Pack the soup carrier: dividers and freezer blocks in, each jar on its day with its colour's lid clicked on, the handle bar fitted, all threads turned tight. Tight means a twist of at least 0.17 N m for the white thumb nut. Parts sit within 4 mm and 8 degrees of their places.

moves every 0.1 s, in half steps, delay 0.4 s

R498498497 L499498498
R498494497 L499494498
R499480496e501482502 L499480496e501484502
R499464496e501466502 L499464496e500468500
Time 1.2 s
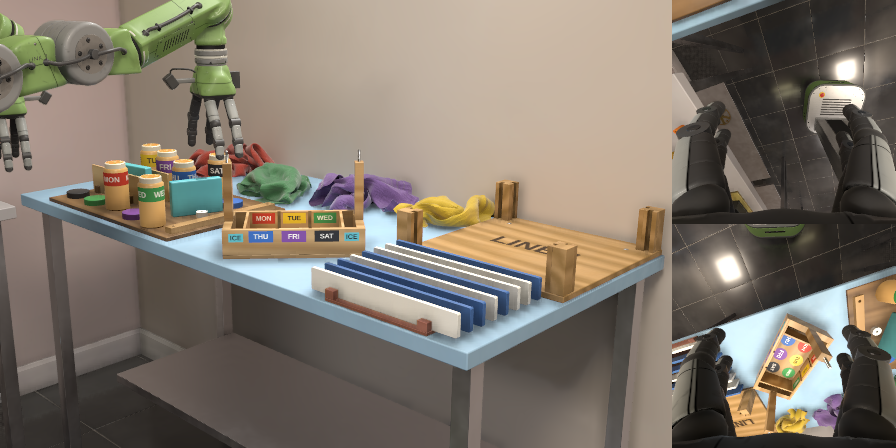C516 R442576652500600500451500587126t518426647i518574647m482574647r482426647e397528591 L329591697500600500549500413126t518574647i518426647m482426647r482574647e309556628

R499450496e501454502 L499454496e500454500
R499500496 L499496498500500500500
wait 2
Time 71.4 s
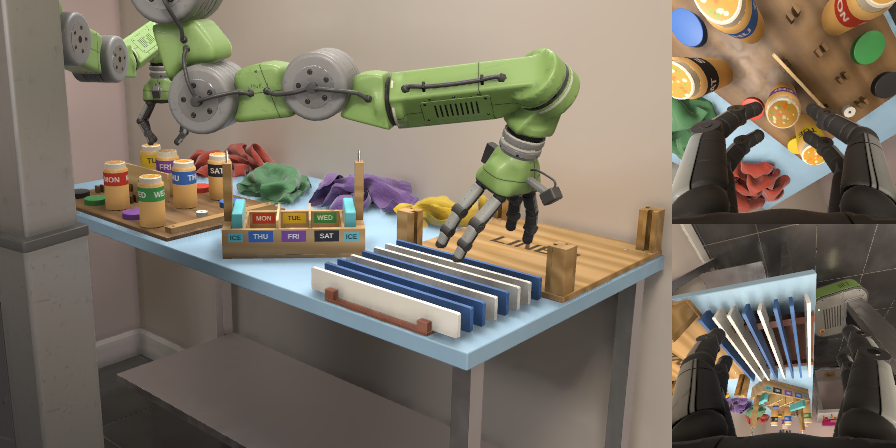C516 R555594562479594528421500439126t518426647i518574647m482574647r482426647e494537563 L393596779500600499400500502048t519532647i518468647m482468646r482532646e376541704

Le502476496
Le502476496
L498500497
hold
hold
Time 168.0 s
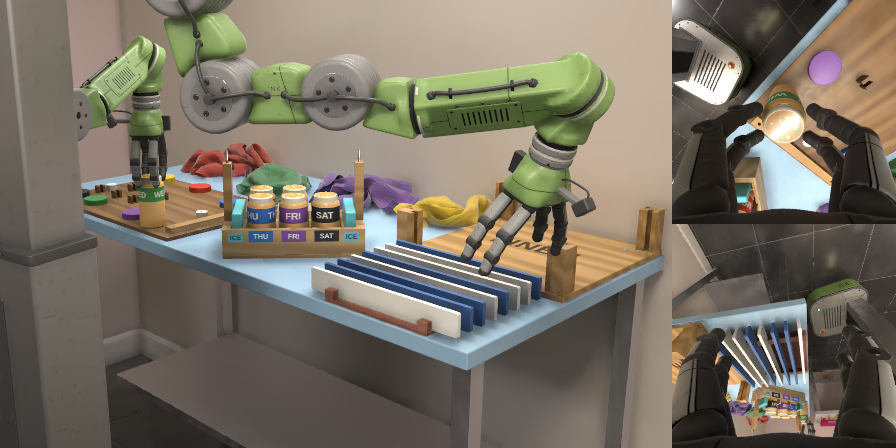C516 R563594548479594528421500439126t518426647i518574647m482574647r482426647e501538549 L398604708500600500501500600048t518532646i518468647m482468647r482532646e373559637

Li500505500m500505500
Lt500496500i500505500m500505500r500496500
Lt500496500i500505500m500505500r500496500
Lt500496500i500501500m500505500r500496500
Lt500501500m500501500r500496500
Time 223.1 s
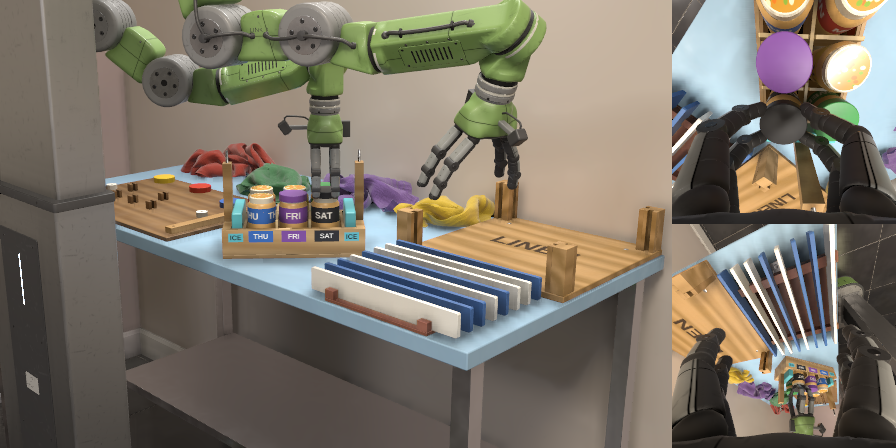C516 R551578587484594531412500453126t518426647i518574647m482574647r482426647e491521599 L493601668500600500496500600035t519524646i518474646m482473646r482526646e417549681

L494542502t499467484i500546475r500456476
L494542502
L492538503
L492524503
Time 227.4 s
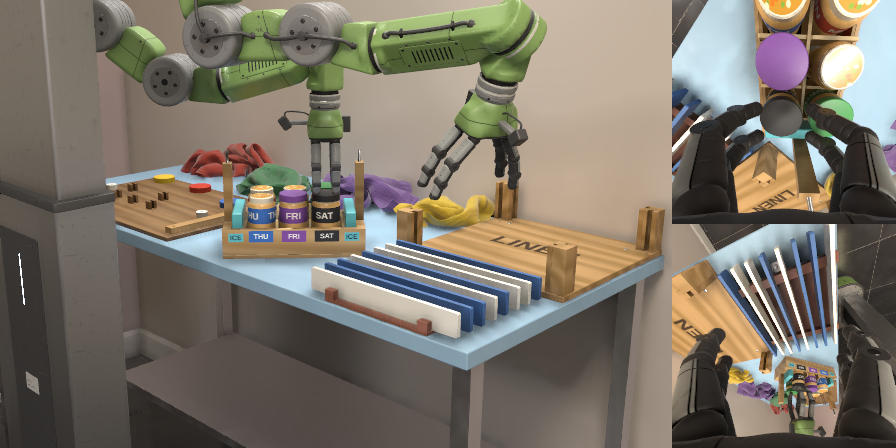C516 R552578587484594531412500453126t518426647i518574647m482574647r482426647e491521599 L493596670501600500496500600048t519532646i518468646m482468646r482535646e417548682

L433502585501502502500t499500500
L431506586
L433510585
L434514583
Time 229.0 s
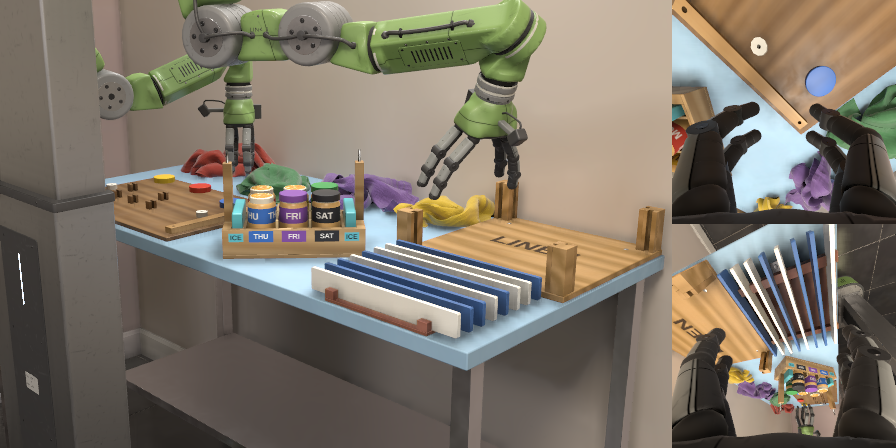C516 R551578587484594531412500453126t518426647i518574647m482574647r482426647e491521599 L441603738500600499498501600055t518536646i518465646m482464646r482536646e379558695

L434518586
L434518586
L436516587
L434518586
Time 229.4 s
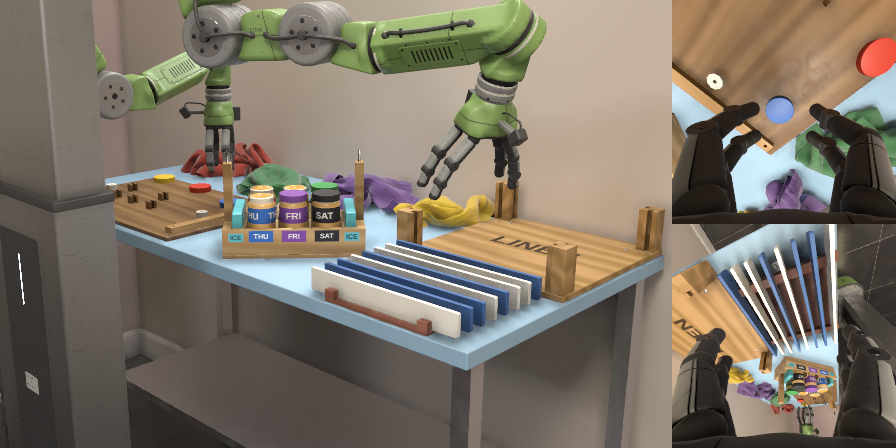C516 R551578587484594531412500453126t518426647i518574647m482574647r482426647e491521599 L427607756500600499499501600055t518536646i518465646m482464646r482536646e378558699

L434518586501502502500
L434518586
L435518588
L434518586
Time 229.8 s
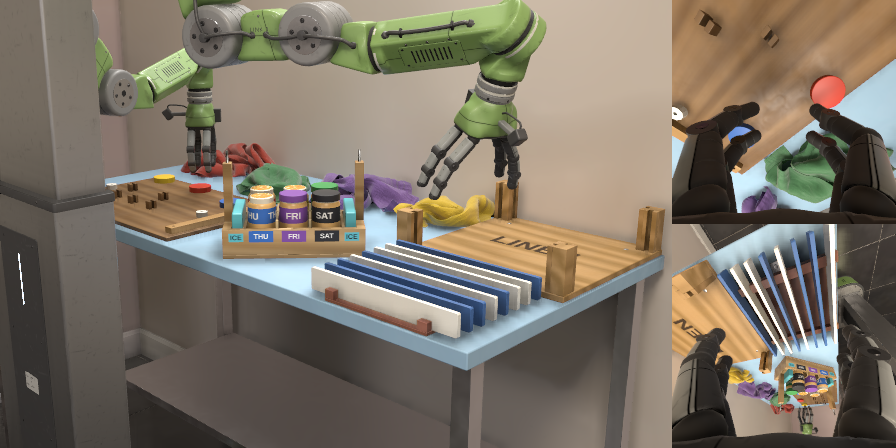C516 R551578587484594531412500453126t518426647i518574647m482574647r482426647e491521599 L415610772500600499499501600055t518536646i518465646m482464646r482536646e379558704

L434518586
L435518585502502499500
L441516579
L447514567
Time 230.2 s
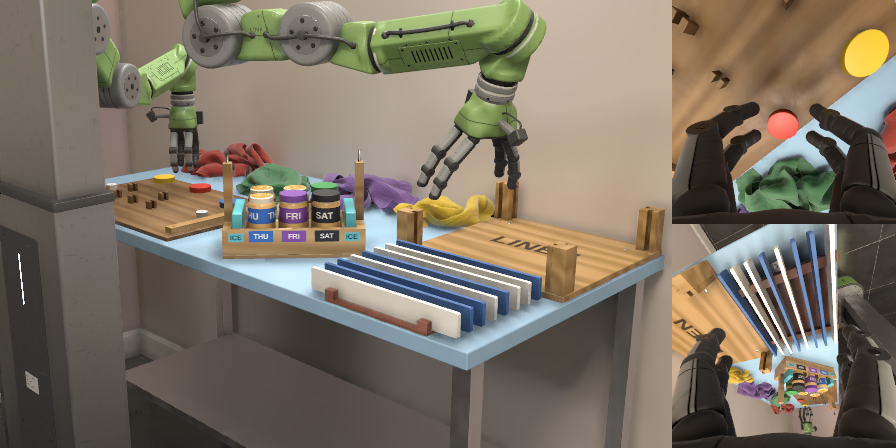C516 R551578587484594531412500453126t518426647i518574647m482574647r482426647e491521599 L401614791500600499500501600055t518536646i518465646m482464646r482536646e379556716

L460510551
L474506533
L487502516503500500500
hold
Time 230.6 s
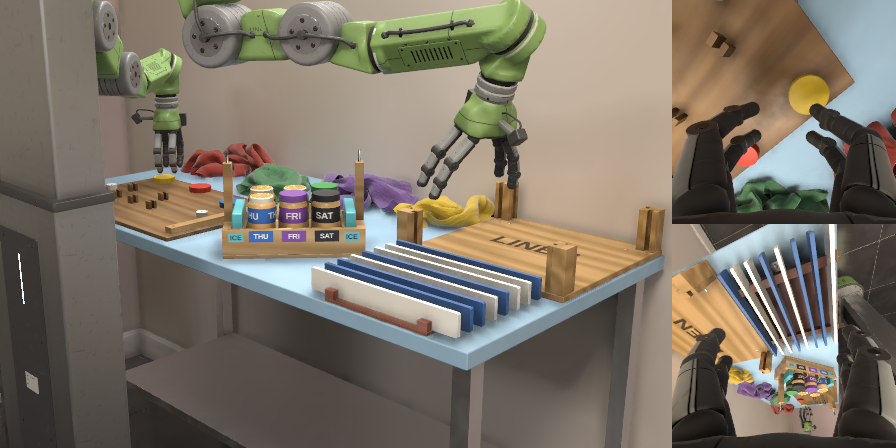C516 R551578587484594531412500453126t518426647i518574647m482574647r482426647e491521599 L387619810500600498501502600055t518536646i518465646m482464646r482536646e376550734

hold
hold
L498506501
L498516501
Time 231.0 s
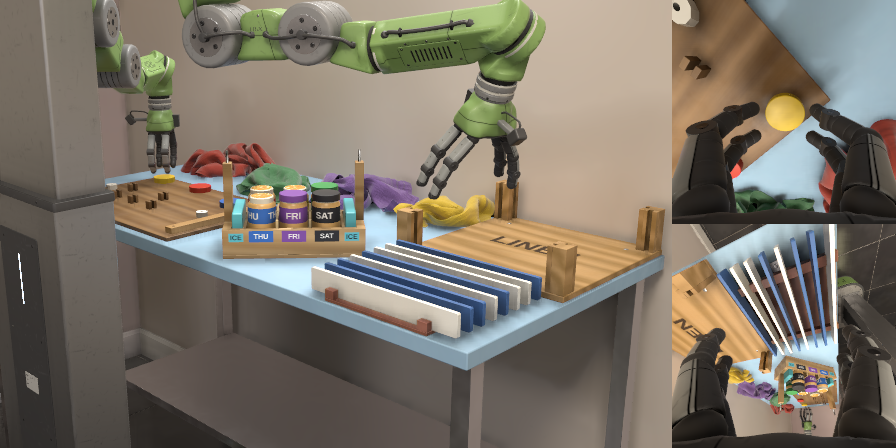C516 R551578587484594531412500453126t518426647i518574647m482574647r482426647e491521599 L383620814500600499501501600055t518536646i518465646m482464646r482536646e375548738

L498524501
L500528500
L500524500
L499518498
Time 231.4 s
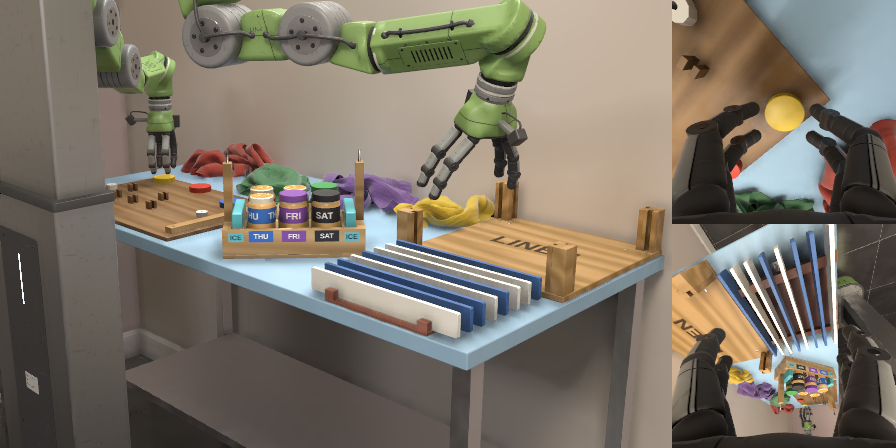C516 R551578587484594531412500453126t518426647i518574647m482574647r482426647e491521599 L383621814500600500501500600055t518536646i518465646m482464646r482536646e375548738

hold
L499502498
hold
Lt500497500i500502500m500502500r500497500
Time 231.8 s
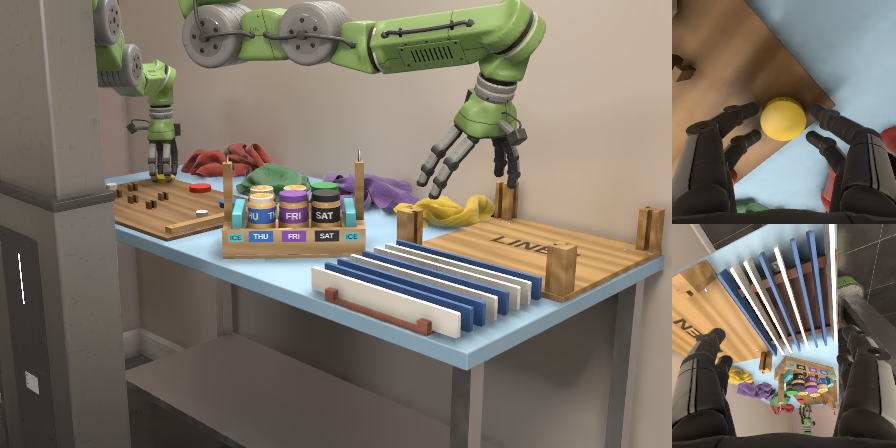C516 R551578587484594531412500453126t518426647i518574647m482574647r482426647e491521599 L384626815500600499501501600055t518536646i518465646m482464646r482536646e376548740

Lt500495500i500504500m500505500r500495500
hold
Lt500495500i500504500m500505500r500495500
Lt500495500i500504500m500504500r500495500
Lt500495500i500504500m500504500r500495500
Lt501500500i500504500m500504500r500495500
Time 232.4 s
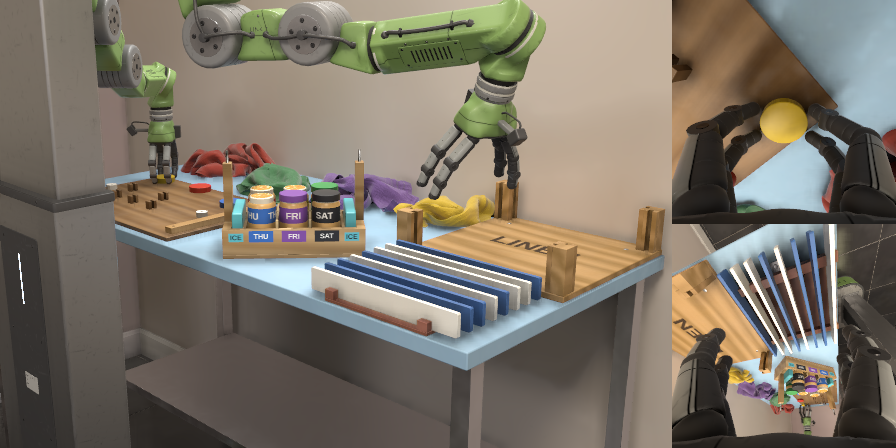C516 R551578587484594531412500453126t518426647i518574647m482574647r482426647e491521599 L384627815500600500501500600050t518533646i518467646m482467646r482533646e376548740

Lt500499500i500501500m500501500r500499500
Lt500486496i500519495m500519495r500481495
Lt500472489i500536485m500536485r500464484
Lt500465483i500547475m500547474r500453473
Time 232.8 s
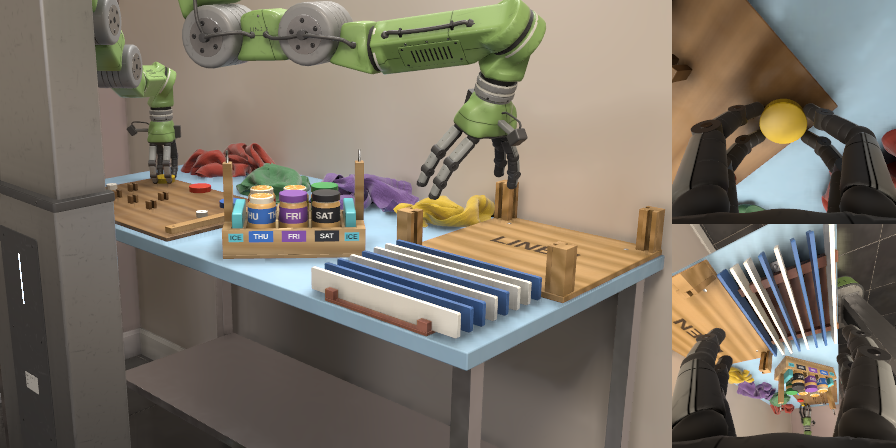C516 R551578587484594531412500453126t518426647i518574647m482574647r482426647e491521599 L384627815500600500501500600043t518528647i518470646m482471646r482528647e376548740

Lt500469486i500543479m500543478r500458478
Lt499477491i500535486m500535485r500467486
Lt499478492i500534487m500533486r500469487
hold
L497496500
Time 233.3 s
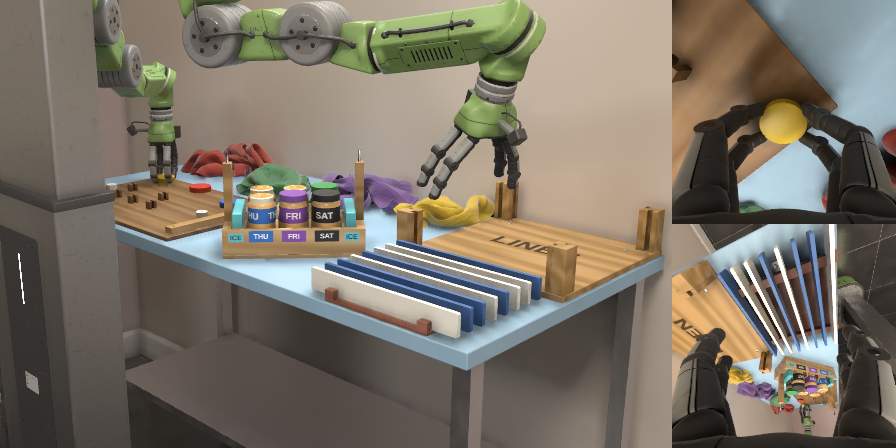C516 R551578587484594531412500453126t518426647i518574647m482574647r482426647e491521599 L384627815500600500501500600036t520525645i518472645m482473646r482525645e376548740

L497484500
L499468496
L508460484
L518458473t498476491i501536485m501536485r501466485
L534462451t498473488i501540481m501540481r501462481
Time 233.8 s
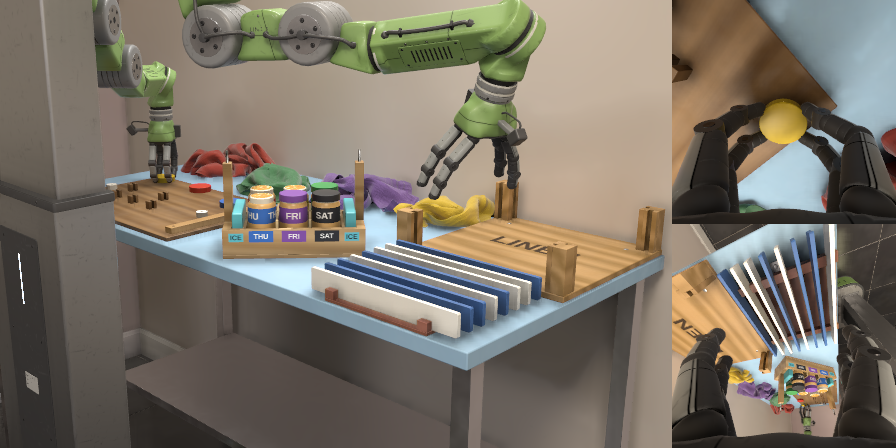C516 R551578587484594531412500453126t518426647i518574647m482574647r482426647e491521599 L384626815500600500501500600037t520525645i518472646m482473646r482525645e375548740

L547466432t498470486i501544478m501544477r501458478
L557472418t499468485i501546476m501545475r501456476
L561474413500498500500i501545476m501545475r501456476
L563474409i501545476m501545475r501456476
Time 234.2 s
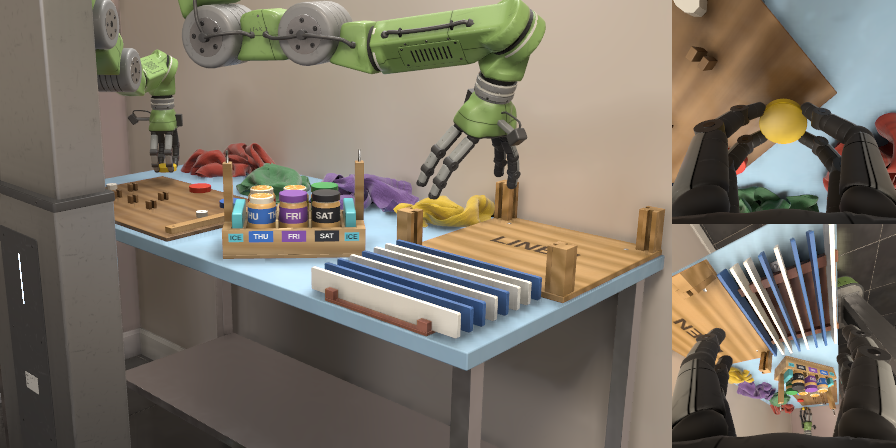C516 R551578587484594531412500453126t518426647i518574647m482574647r482426647e491521599 L388617809500600500501500600037t519525646i518472646m482473646r482525645e377551732

L563476409
L563478409
Re500502500 L563480409e500498448
L564480410497498500500
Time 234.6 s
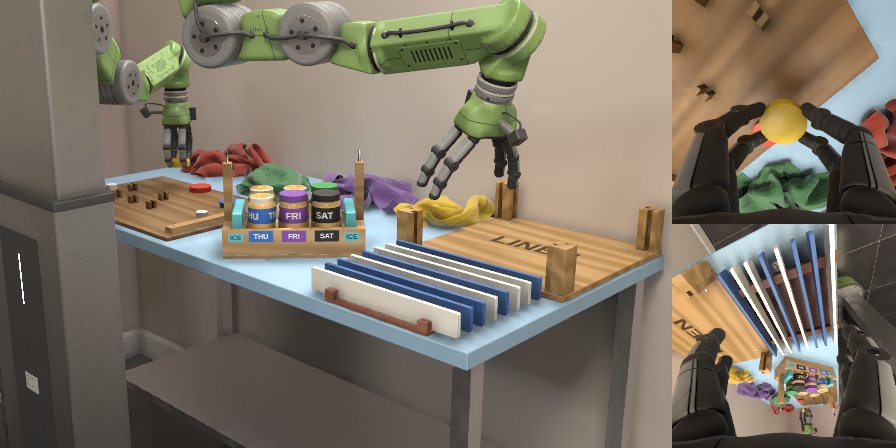C516 R551578587484594531412500453126t518426647i518574647m482574647r482426647e491521599 L401611790500600501500499600036t519525645i518473646m482474645r482525645e379555716

L562482412
L561482410
L563480409i501545476m501545476r501456476
L563482409i501545476m501545476r501456476
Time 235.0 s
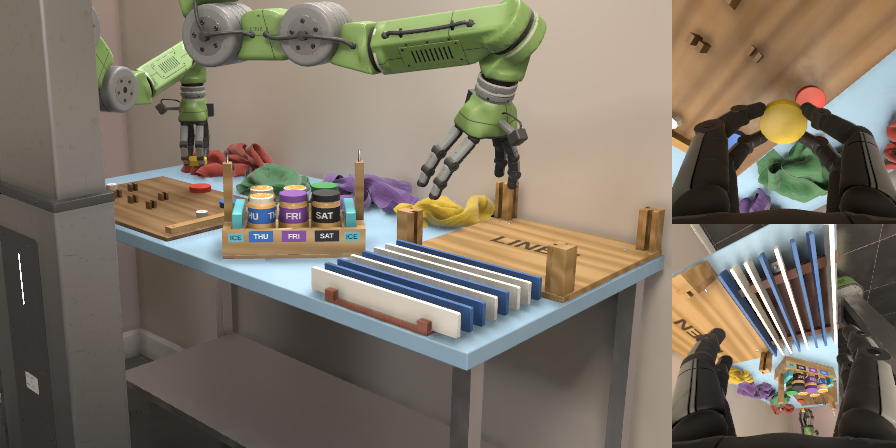C516 R552578587484594531412500453126t518426647i518574647m482574647r482426647e491521599 L413606773500600501500499600036t519525645i518473646m482474645r482525645e379556706

L563482409497498500500i501545475m501545475r501456476
L563482409i501545475m501545475r501456476
L563482409i501545476m501545476r501456476
L563484409i502545476m502545476r502456476
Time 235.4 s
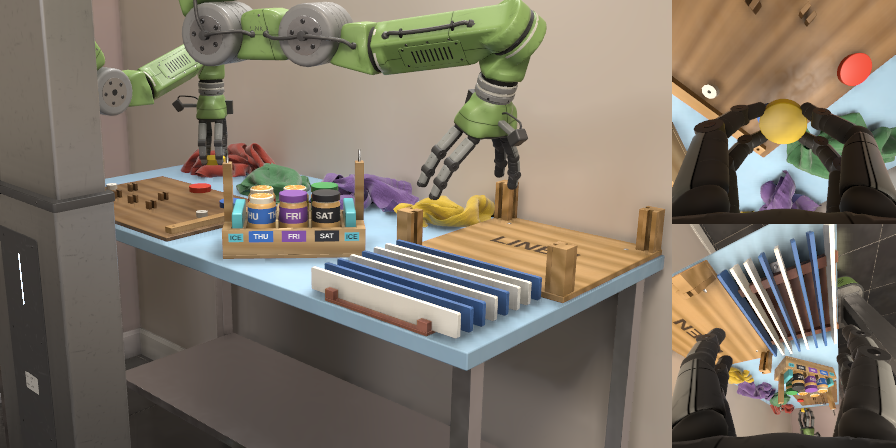C516 R551578587484594531412500453126t518426647i518574647m482574647r482426647e491522599 L427602754499600501499499600036t519525645i518473646m482474646r482525645e377556698

L563484409498498497500i502545476m502545476r502456476
L564486408i502545476m502545476r502456476
L564486408i502545476m502545476r502456476
L564488408i502545476m502545475r502456476
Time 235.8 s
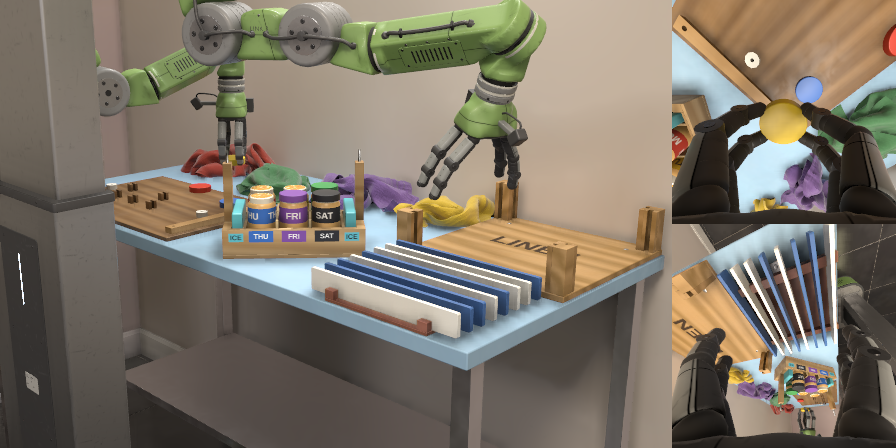C516 R551578587484594531412500453126t518426647i518574647m482574647r482426647e491522599 L441598734499600501498499600036t519525645i518473645m482474645r482525645e378556694

L564492408497498500500i502545476m502545475r502456476
L564496408i502545476m502545476r502456476
L563498409i502545476m502545476r502456476
L557502415i502545476m502545476r502456476
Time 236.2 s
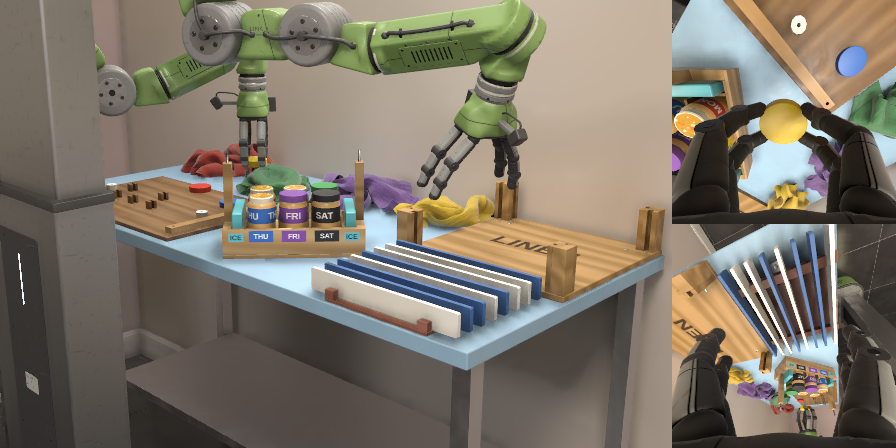C516 R551578587484594531412500453126t518426647i518574647m482574647r482426647e491522599 L455595714500600501498499600036t519525645i518473645m482474645r482525645e383555694

L550506425499498498500i502545476m502545475r502456476
L538506443i502545476m502545475r502456476
L525504463i502545476m502545476r502456477
L512502482i502545476m502545476r502456477
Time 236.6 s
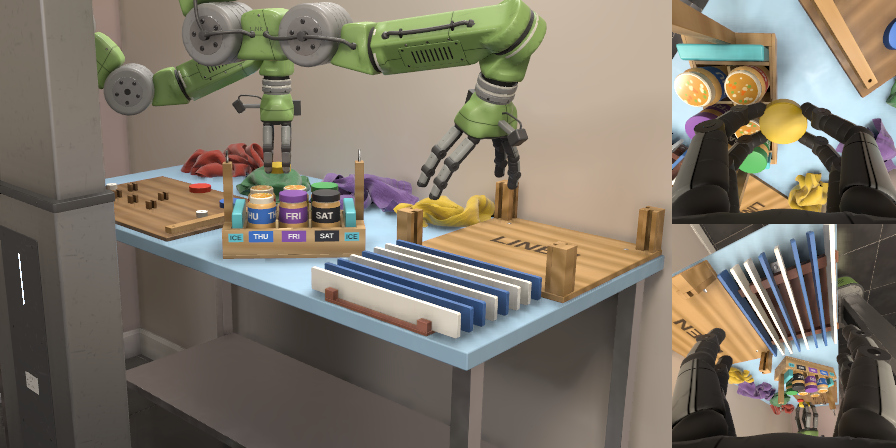C516 R552578587484594531412500453126t518426647i518574647m482574647r482426647e491522599 L471595693499600500497500600036t519525645i518473645m482474645r482525645e397554690

Li502545476m502545475r502456476
L497500500i502545476m502545475r502456476
Li502545475m502545475r502456476
L497500500i502545476m502545476r502456477
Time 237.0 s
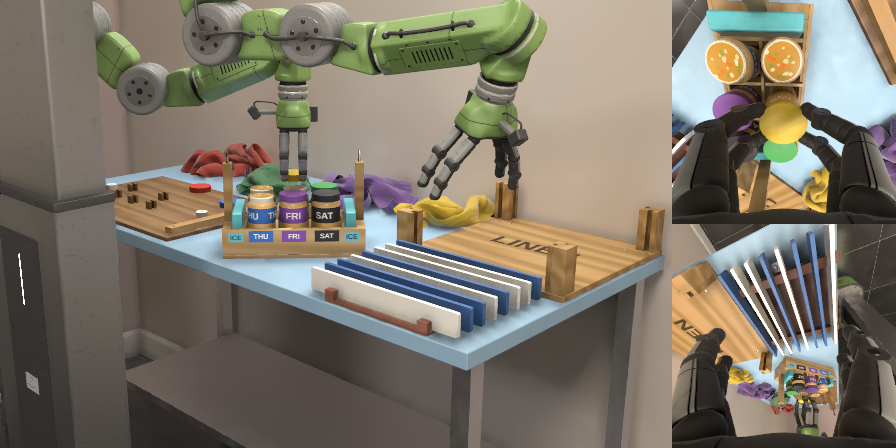C516 R552578587484594531412500453126t518426647i518574647m482574647r482426647e491522599 L477596684500600500496500600036t519525645i518473645m482474645r482525645e403554688

L497504500i503545476m503545476r503456477
L498510501t498469485i503545475m503545475r503456476
L497514502i503545475m503545475r503456476
L497514502i503545475m503545475r503456476
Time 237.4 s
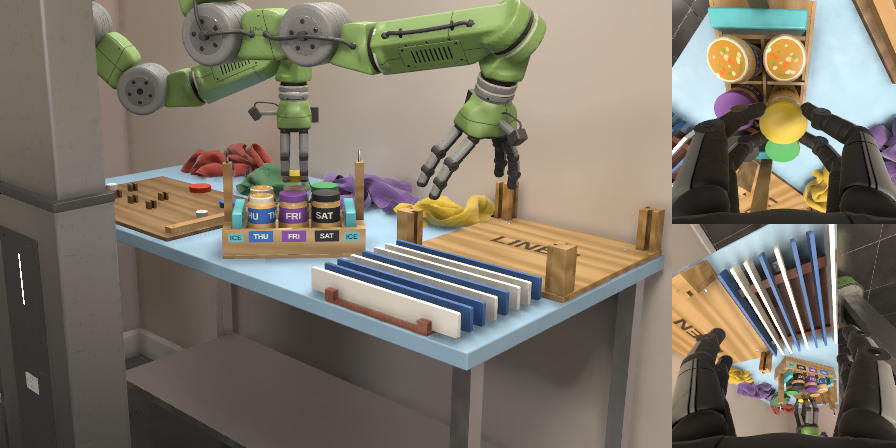C516 R551578587484594531412500453126t518426647i518574647m482574647r482426647e491522599 L477596684500600500496500600036t519525645i518473645m482474645r482525645e403554688

L497514502i503545476m503545476r503456477
L497514500i503545476m503545475r503456476
L497514500i503545476m503545475r503456476
L497514500i503545476m503545476r503456477
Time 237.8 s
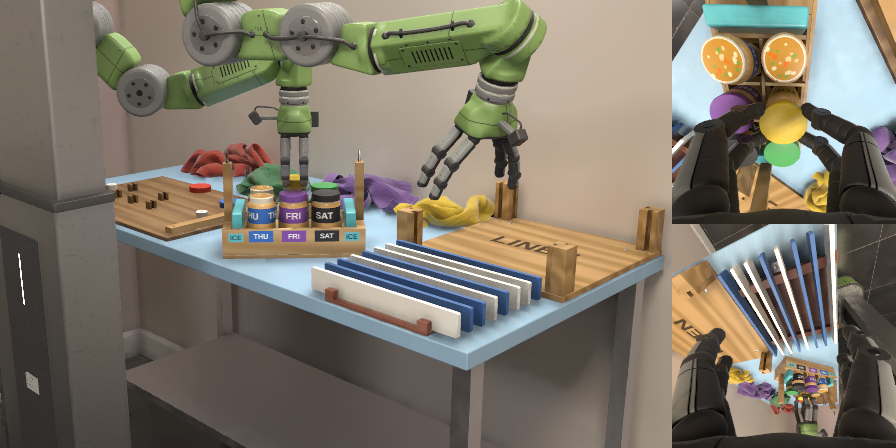C516 R552578587484594531412500453126t518426647i518574647m482574647r482426647e491522599 L477599684500600500496500600036t519525645i518473645m482474645r482525645e402555688

L496518501i503545476m503545476r503456477
L496526501i503545476m503545475r503456476
L496534501i503545476m503545475r503456476
L496542501t499468485i500544477m500544476
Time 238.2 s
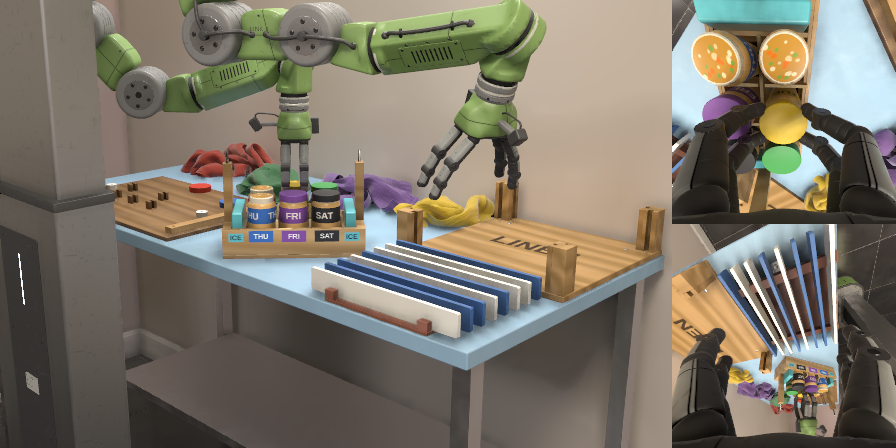C516 R551578587484594531412500453126t518426647i518574647m482574647r482426647e491522599 L477602684500600500496500600036t519525645i518473645m482474645r482525645e402556688

L496542501
L494538502
L494524502
L494508502
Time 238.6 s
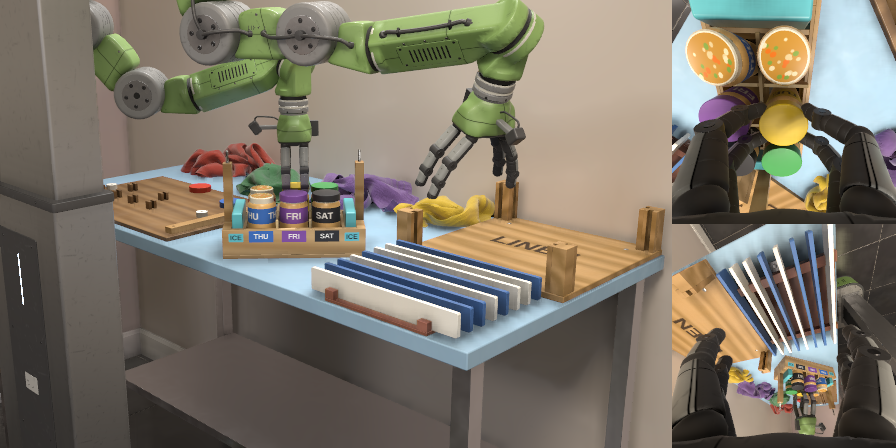C516 R551577587484594531412500453126t518426647i518574647m482574647r482426647e491521599 L478603684502600499496501600036t519525645i518474644m482475645r482525645e402556688

L496494501
L496486501
L496484501
hold
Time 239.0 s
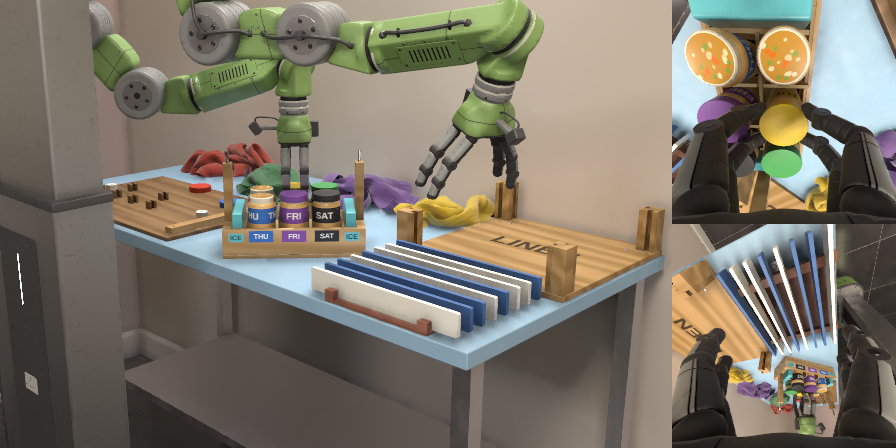C516 R551578587484594531412500453126t518426647i518574647m482574647r482426647e491522599 L478603684500600499496501600035t519525645i518474644m482475645r482525645e402556688

L494494499
hold
hold
L498502501
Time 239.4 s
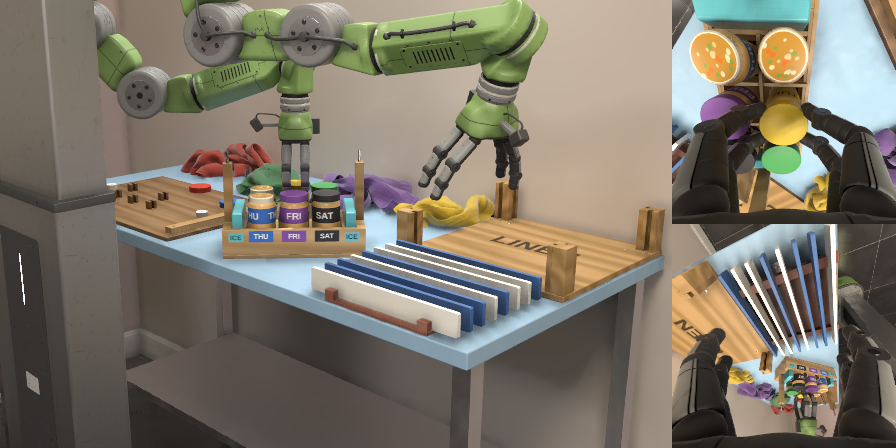C516 R552578587484594531412500453126t518426647i518574647m482574647r482426647e491521599 L478601684500600500496500600035t519525645i518474644m482474645r482525645e402556688

L497508500t499474489i500537484m500537483r500462482
L497508500t499480493i500529490m500529489r500470488
L497506500t499483495i500524493m500524492r500475491
Lt499486496i500521494m500521493r500479493
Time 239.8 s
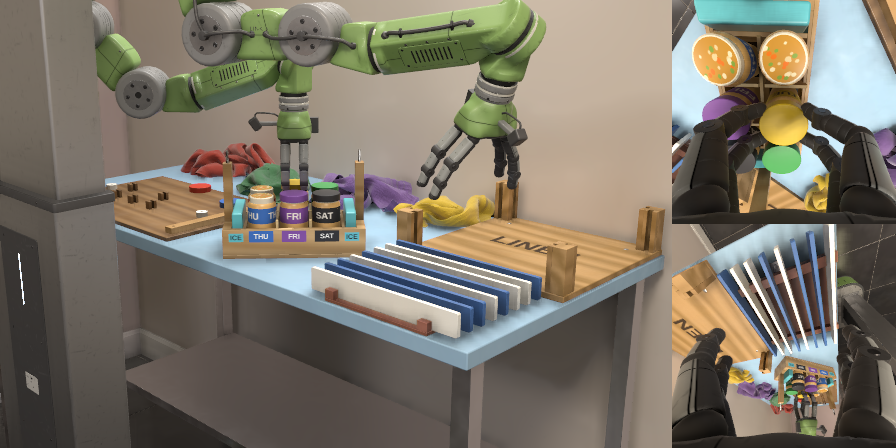C516 R552578587484594531412500453126t518426647i518574647m482574647r482426647e491521599 L477602684500600500496500600035t519525645i518474644m482474645r482525645e402556688

Lt499488497i500518495m500518495r500482495
Lt499489497i500516496m500516495r500483495
Lt499489497i500515496m500515496r500484496
Lt499492498i500511498m500511497r500488497
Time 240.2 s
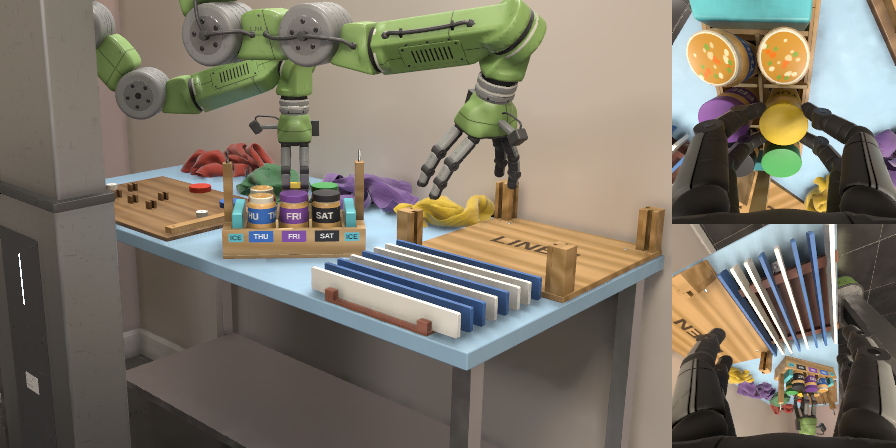C516 R551578587484594531412500453126t518426647i518574647m482574647r482426647e491521599 L477603684500600500496500600037t520526646i518473645m482474645r482526646e402556688

Lt500497499i500504499m500504499r500496499
Lt500501500i500500501m500499500r500501500
Lt500501500i500499500r500501500
L496504501t500502500i500499500m500499500r500501500
Lt500502500i500498500m500498500r500502500
Lt500503500i500497500m500497500r500502500
Lr500502500
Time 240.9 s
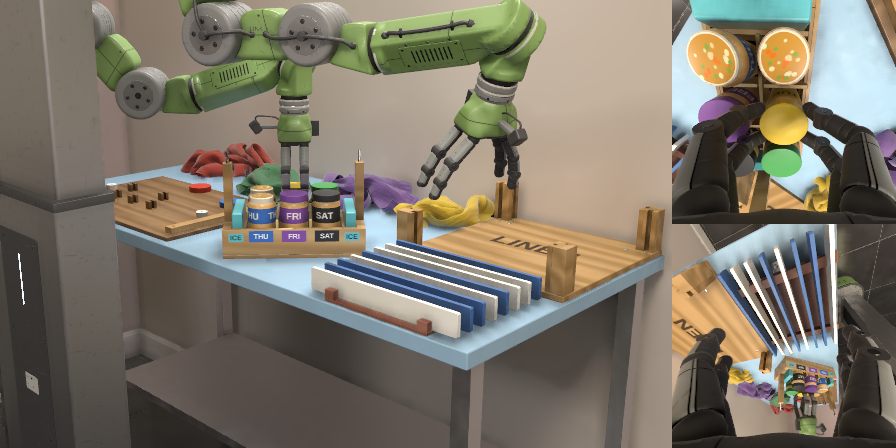C516 R551578587484594531412500453126t518426647i518574647m482574647r482426647e491522599 L477603684500600500496500600041t520528646i518471646m482472646r482528646e402556688

Lt500501500i500496500m500499500
hold
Li500496500
Li500495501
hold
Lt500502500i500493501m500498500r500502500
Lt499502500i500491501m500497500r500503500
Lt499503501i500490502m500497501
Li500489502
Li500488502r500501501
Li500488502
Li500487502
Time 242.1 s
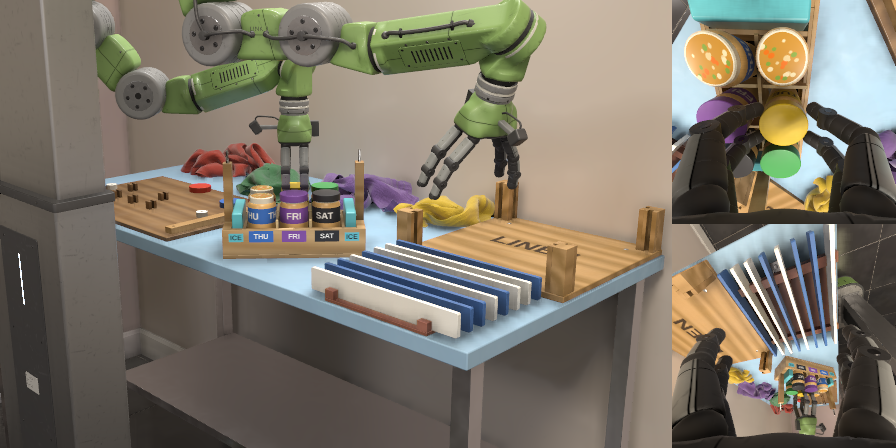C516 R551578587484594531412500453126t518426647i518574647m482574647r482426647e491522599 L477603684500600499496501600047t519533646i518470645m482468646r482533646e402556688

Li500487501
hold
L497500495i500487500
L497488495i500486500
L497474495
L494458499
L491452509t499502500i500495500m500498500r500502500
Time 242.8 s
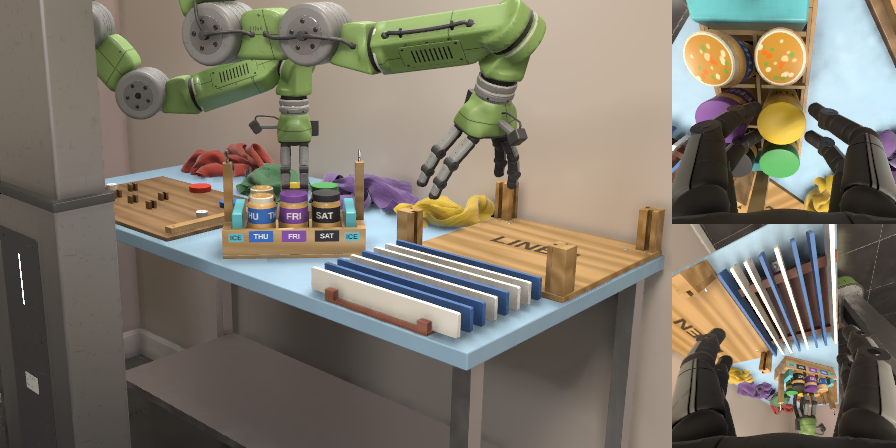C516 R551578587484594531412500453126t518426647i518574647m482574647r482426647e491522599 L477603685500600499496501600051t519534647i518467647m482466647r482534647e402556688

L485458520i500503500
L476474532i500509500
L464490550500502500500
L456506566i500507500
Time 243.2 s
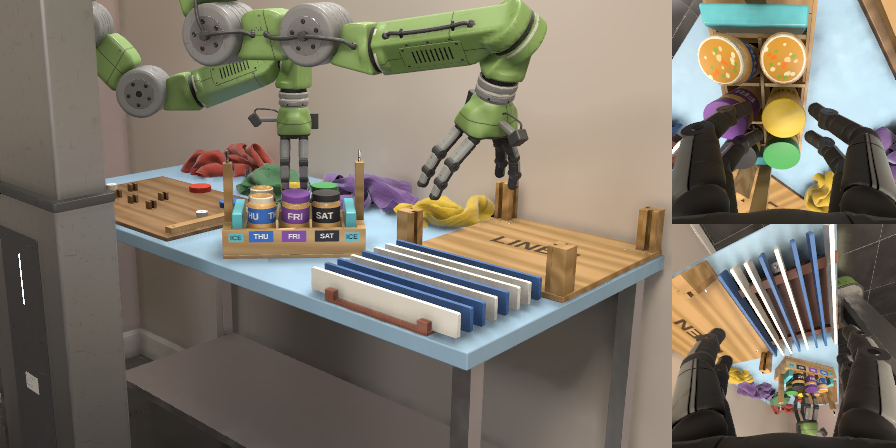C516 R552578587484594531412500453126t518426647i518574647m482574647r482426647e491521599 L477598684500600500496500600064t519534647i518455647m482466647r482534647e402555688

L450520575
L446530580501502502500
L445536581
L446538580
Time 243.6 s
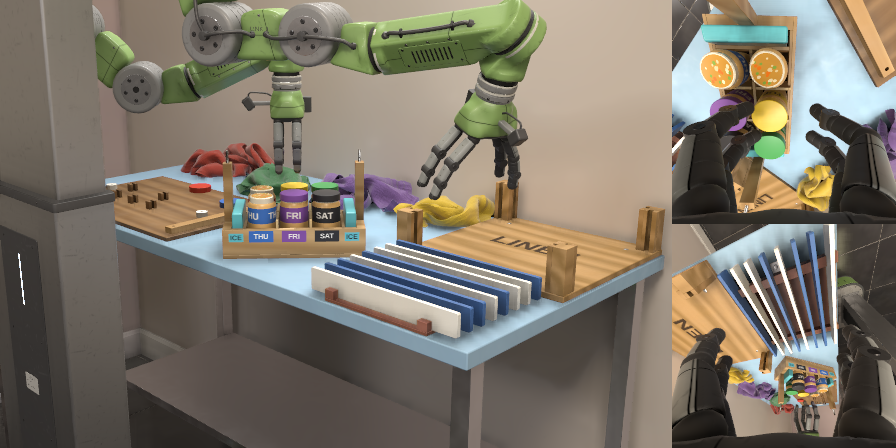C516 R551578587484594531412500453126t518426647i518574647m482574647r482426647e491521599 L471592693501600499497501600059t518536647i518461647m482464647r482536647e396554691

L446540580500502500500
L446540580
L446542580503502500500
L449542580
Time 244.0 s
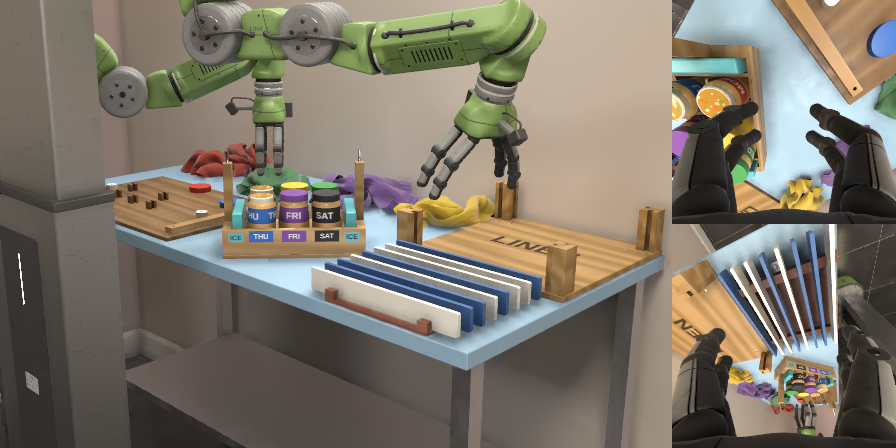C516 R551578587484594531412500453126t518426647i518574647m482574647r482426647e491521599 L460599710500600499498501600057t518536647i518463647m482464647r482536647e387557694

L449542580503502500500
L450540577
L454536570503502500500
L460532561
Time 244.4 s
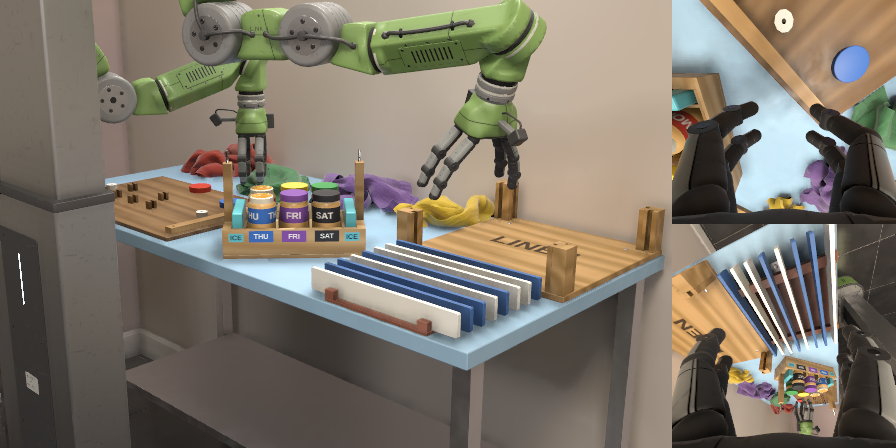C516 R551578587484594531412500453126t518426647i518574647m482574647r482426647e491521599 L449608728500600499499501600057t518536647i518463647m482464647r482536647e381560695

L471524545502502499500
L480514531
L489508515
hold
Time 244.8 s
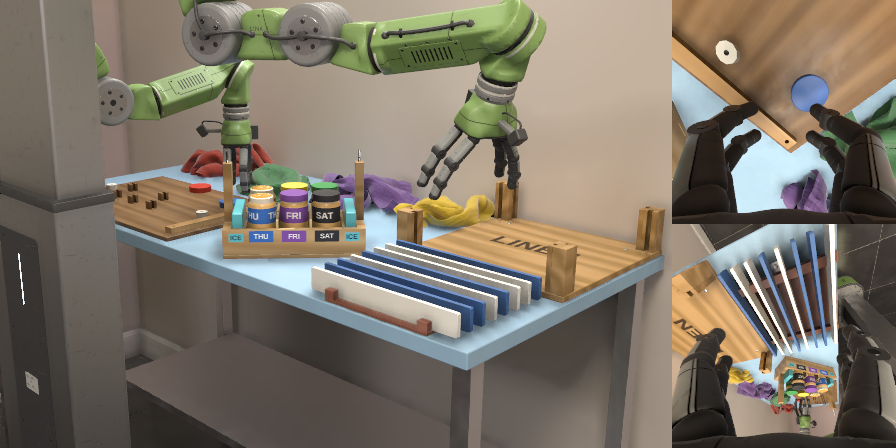C516 R551578587484594531412500453126t518426647i518574647m482574647r482426647e491522599 L440616742500600499500501600057t518536647i518463647m482464647r482536647e379561696

L497498500
hold
L497500500
L497508500
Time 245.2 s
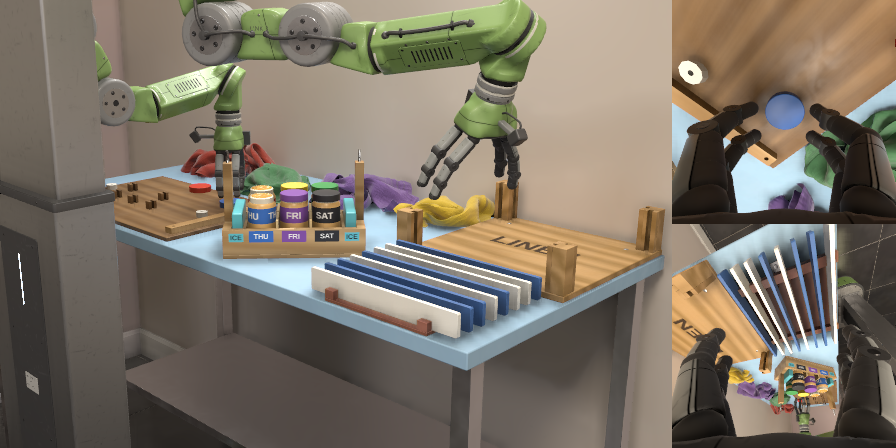C516 R551578587484594531412500453126t518426647i518574647m482574647r482426647e491522599 L436620749500600500501500600057t518536647i518463647m482464647r482536647e379561697

L497516500
L497524500
L497528500
L497524500500500500500
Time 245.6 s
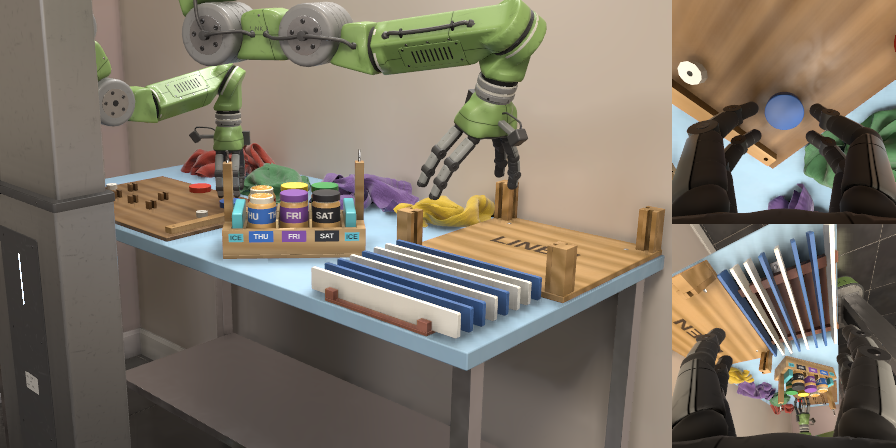C516 R551578587484594531412500453126t518426647i518574647m482574647r482426647e491522599 L436620749500600500501500600057t518536647i518463647m482464647r482536647e379561697

L497518500
hold
L498502501500500500500
Lt500497500i500503500m500503500r500497500
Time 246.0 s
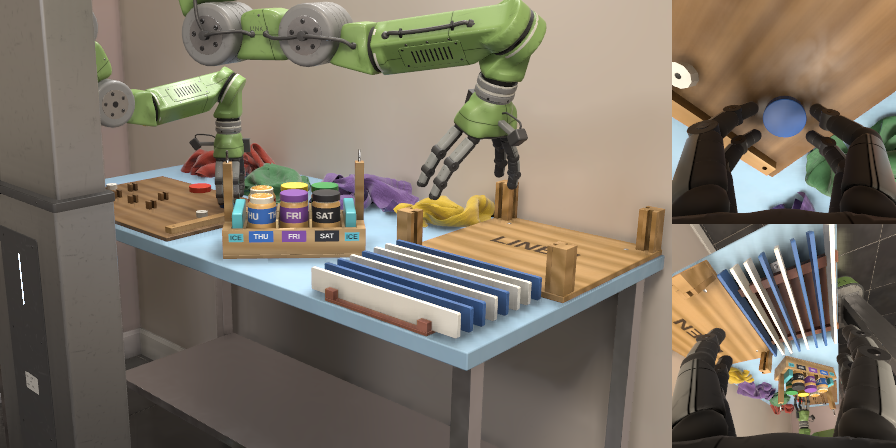C516 R551578587484594531412500453126t518426647i518574647m482574647r482426647e491522599 L436625749500600500501500600057t518536647i518463647m482464647r482536647e379562697

L497500500t500495500i500505500m500505500r500495500
Lt500495500m500505500r500495500
Lt500494500i500506500m500505500r500495500
Lt500494500i500506500m500505500r500494500
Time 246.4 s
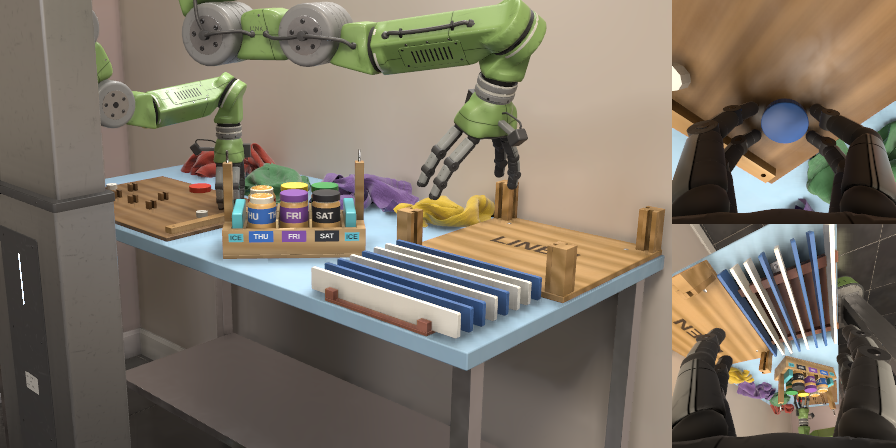C516 R551578587484594531412500453126t518426647i518574647m482574647r482426647e491522599 L436627749500600500501500600057t518536647i518463647m482464647r482536647e379562697

Lt500494500i500506500m500505500r500494500
Lt500499500i500506500m500501500r500494500
Lt500498499i500503499m500503499r500498499
Lt500485495i500521493m500522493r500480493
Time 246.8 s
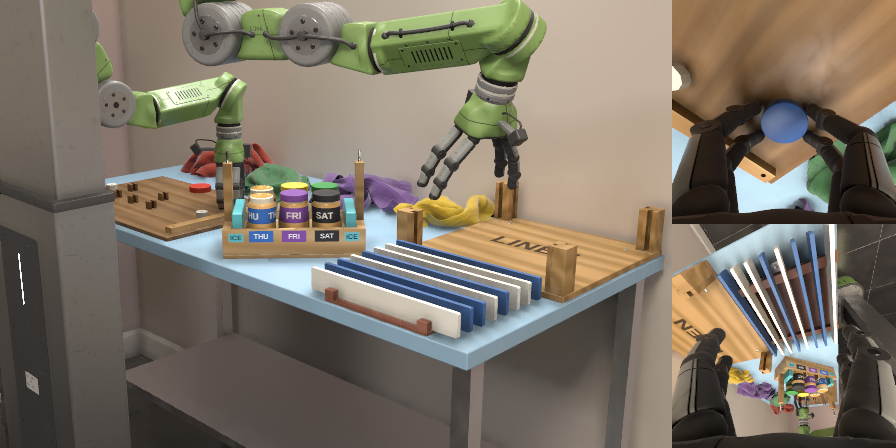C516 R551578587484594531412500453126t518426647i518574647m482574647r482426647e491522599 L436627749500600500501500600046t518530647i518468647m482470647r482531647e379562697

Lt500471489i500538483m500539483r500463483
Lt500464482i500548473m500548473r500453473
Lt500465483i500547475m500547475r500454474
hold
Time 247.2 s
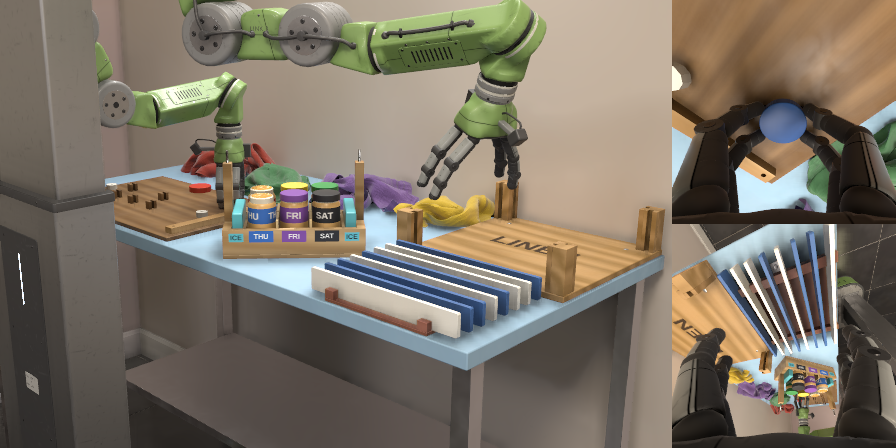C516 R551578587484594531412500453126t518426647i518574647m482574647r482426647e491522599 L436627749500600500501500600043t518529647i518470647m482470647r482527647e379562697

Lt499467484m500546475r500455475
hold
L497498500
L497486500
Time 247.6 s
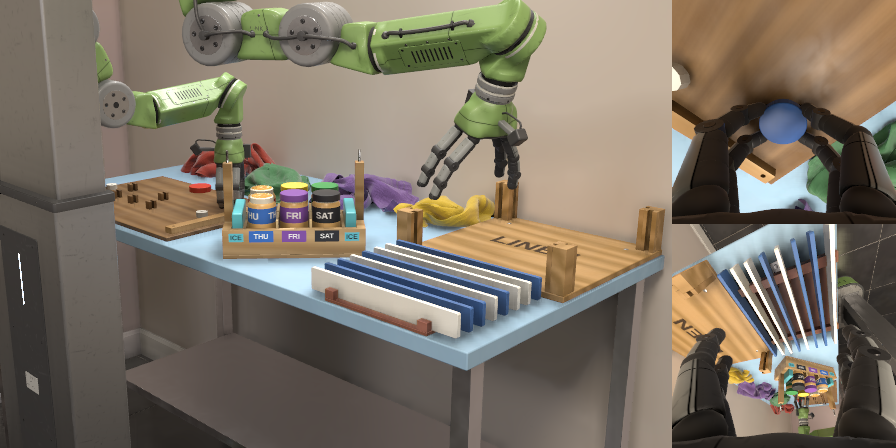C516 R551578587484594531412500453126t518426647i518574647m482574647r482426647e491522599 L436627749500600500501500600036t520524646i518473646m482473646r482525646e379562697

L499470498
L501454492
L506442481
L514440461
L523442442
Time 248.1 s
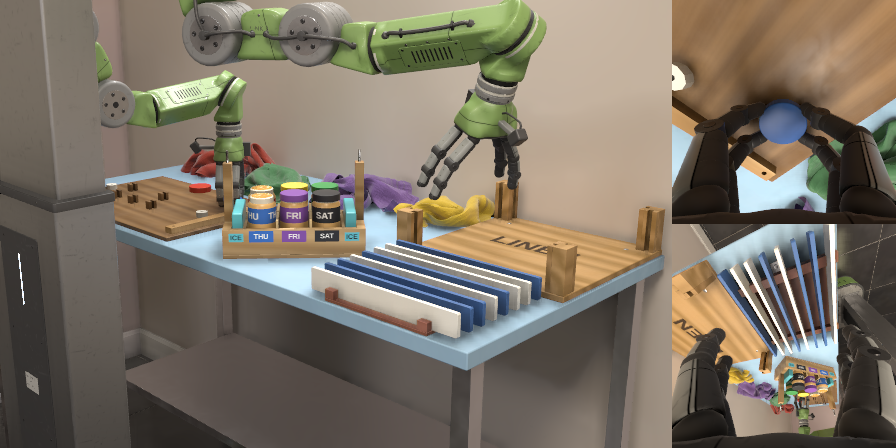C516 R551578587484594531412500453126t518426647i518574647m482574647r482426647e491522599 L436625749500600500501500600036t520524646i518473646m482473646r482525646e379562697

L528448426498498501500
L531452416
L534458412
L534464410500498500500
